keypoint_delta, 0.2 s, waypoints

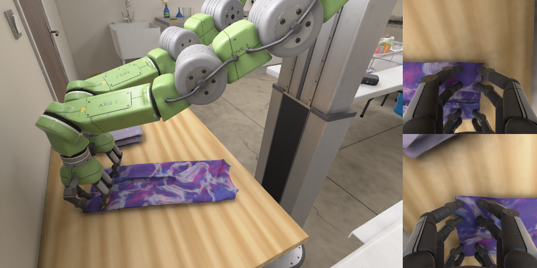R -302 499 517, 0 100 0, 99 0 12, 26, tips 18 -21 147, 18 21 146, -18 21 147, -18 -21 147. L -292 499 398, 0 100 0, -99 0 -12, 26, tips 19 21 147, 18 -21 147, -18 -21 147, -18 20 146. Base. Camera 518, 1 57 82, 100 -1 0

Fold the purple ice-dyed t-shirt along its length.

R500502500504500502495500500t500502500i500498500m500498500r500502500 L500503500506500501497500500t500498500i500502500m500502500r500500501 B500500500
